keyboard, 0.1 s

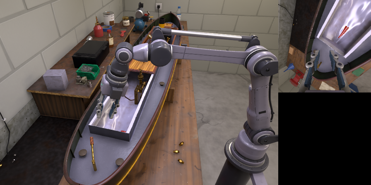R -119 452 495, -32 95 -2, 91 32 26, 32. Camera 1588, 0 59 80, 100 0 0

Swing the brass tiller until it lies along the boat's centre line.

> a8 f8 s16
